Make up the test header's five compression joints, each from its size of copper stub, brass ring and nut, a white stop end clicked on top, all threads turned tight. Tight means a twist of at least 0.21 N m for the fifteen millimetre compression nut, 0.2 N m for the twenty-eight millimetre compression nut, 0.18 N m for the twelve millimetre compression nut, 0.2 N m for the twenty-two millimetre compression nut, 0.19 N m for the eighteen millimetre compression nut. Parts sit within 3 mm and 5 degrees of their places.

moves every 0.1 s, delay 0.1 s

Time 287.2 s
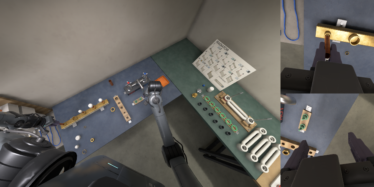C569 R522681308500600500592500462094e542642222 L336702263500600500585500553014e354558263 E522569

L501505500
L500504500
L499504500
L500504500
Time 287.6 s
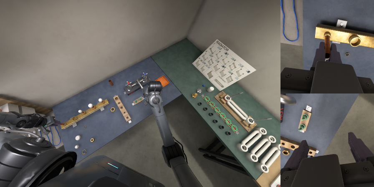C569 R522681308500600500592500462094e542642222 L336704264500600500585500553014e354560263 E522569

L501504500
L500505500
L500506500
L500505500
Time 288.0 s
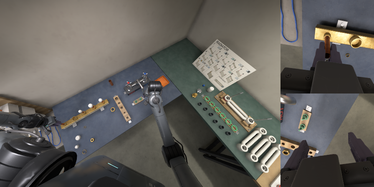C569 R522681308500600500592500462094e542642222 L336706264500600500585500553014e354562263 E522569

L500505500
L500505500
L500504500
L500503500
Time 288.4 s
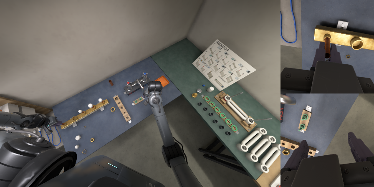C569 R522681308500600500592500462094e542642222 L336708264500600500585500553014e354564262 E522569

L500503500
L500503500
L500500500
hold
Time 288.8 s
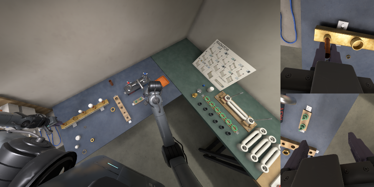C569 R522681308500600500592500462094e542642222 L336709264501600500585500553014e354565262 E522569

hold
hold
hold
hold
L500500500500500500510
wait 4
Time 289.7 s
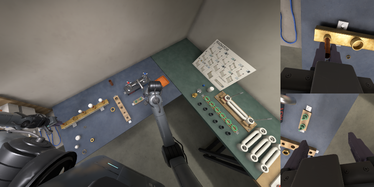C569 R522681308500600500592500462094e542642222 L336709264500600500585500553014e354565262 E522569

hold
L500495500
L500486500
L502476500500500500511
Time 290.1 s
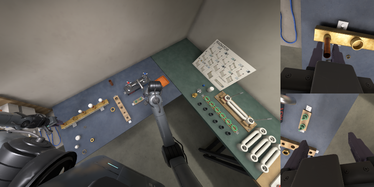C569 R522681308500600500592500462094e542642222 L336708264500600500585500553024e354564263 E522569

L506469499
L517475497
L533490495
L546510494
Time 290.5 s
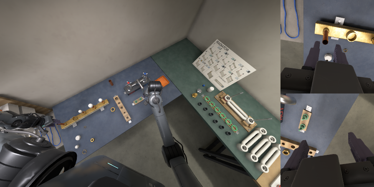C569 R521681308500600500592500462094e542642222 L339697263500600500585500553035e355552263 E522569

L549528493
L546542493
L541549494
L534548495
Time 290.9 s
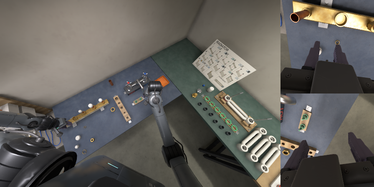C569 R522681308500600500592500462094e542642222 L359707260500600500585500553035e354562263 E522569

L529542496
L521531497
L514519498
L507510499
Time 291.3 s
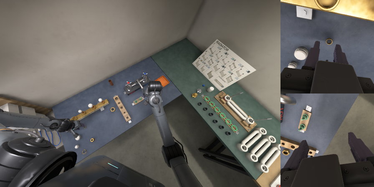C569 R522681308500600500592500462094e542642222 L372726258500600500585500553035e355582262 E522569

hold
hold
hold
L499509500
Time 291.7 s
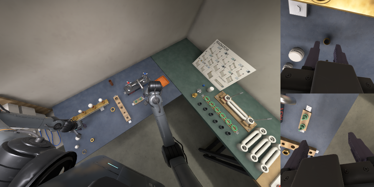C569 R522681308500600500592500462094e542642222 L374728258500600500585500553035e355585262 E522569

L499517500
L500518500
L500515500
L499508500
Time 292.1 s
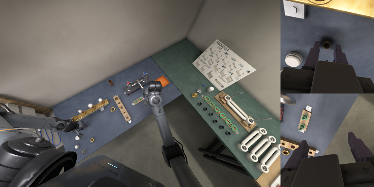C569 R522681308500600500592500462094e542642222 L374734258500600500585500553035e357590261 E522569

hold
hold
L500500500500500501465
hold
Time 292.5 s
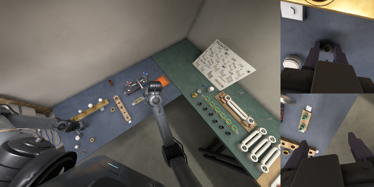C569 R522681308500600500592500462094e542642222 L374736258500600500585500553035e357592261 E522569

hold
hold
hold
hold
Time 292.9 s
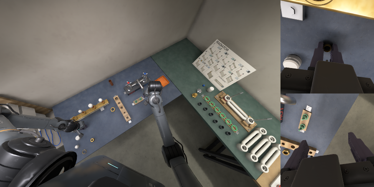C569 R522681308500600500592500462094e542642222 L374736258499600500585500553019e357592261 E522569

hold
hold
L500490500
L498478501
L489463502
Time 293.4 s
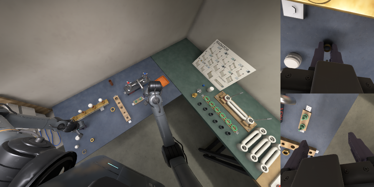C569 R522681308500600500592500462094e542642222 L374733258499600500585500553018e357590261 E522569

L480451503
L469447504
L461449505
L455454506
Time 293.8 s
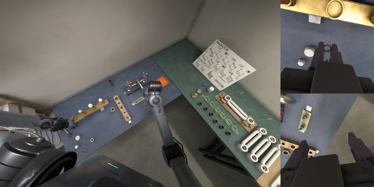C569 R522681308500600500592500462094e542642222 L363712260499600500585501553018e354570263 E522569

L453461507
L453476506
L457492506
L469501504
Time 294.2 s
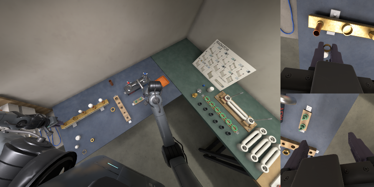C569 R522681308500600500592500462094e542642222 L343698262500600500585500553018e355553263 E522569

L482503502
L492502501
L498501501
hold
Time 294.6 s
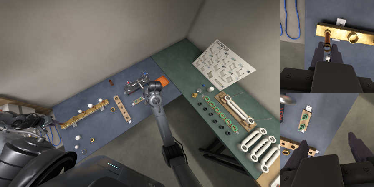C569 R522681308500600500592500462094e542642222 L336699263500600500585500553018e355555263 E522569

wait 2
L500502500
L500504500
L500505500
L500505500
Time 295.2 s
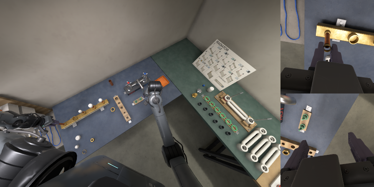C569 R522681308500600500592500462094e542642222 L336700264500600500585500553018e355556263 E522569

L500504500
L500503500
L500503500
L500504500
